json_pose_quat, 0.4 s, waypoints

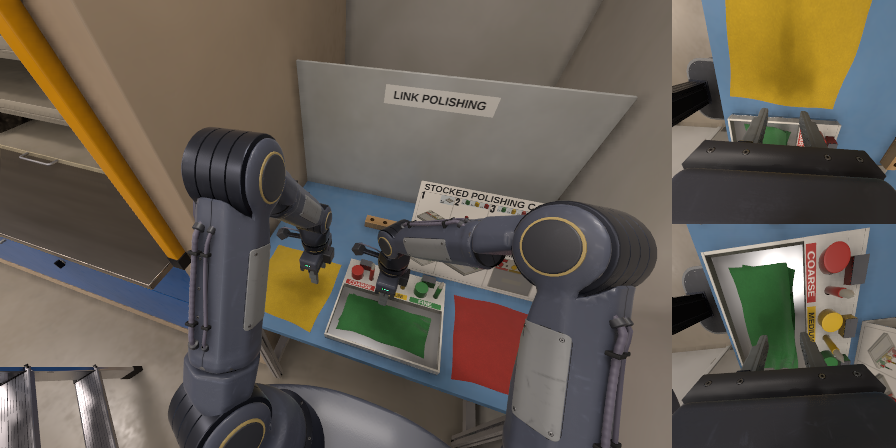R 443 21 123, 0 0 -100, 100 -2 0, 45. L 447 215 123, 0 -1 -100, 100 -1 0, 45. Base. Camera 49 27 786, 65 22 -73, 32 -95 0
{"right": {"position": [0.443, 0.021, 0.123], "rotation": [0.000, 0.715, 0.700, -0.001], "gripper": 0.045}, "left": {"position": [0.447, 0.215, 0.123], "rotation": [0.002, 0.711, 0.703, -0.002], "gripper": 0.045}, "base": [0.000, 0.000, 0.000]}

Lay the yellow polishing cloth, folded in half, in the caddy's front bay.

{"right": {"position": [0.445, 0.103, 0.120], "rotation": [0.001, 0.718, 0.696, 0.000], "gripper": 0.041}, "left": {"position": [0.453, 0.304, 0.120], "rotation": [0.000, 0.720, 0.694, 0.002], "gripper": 0.041}}
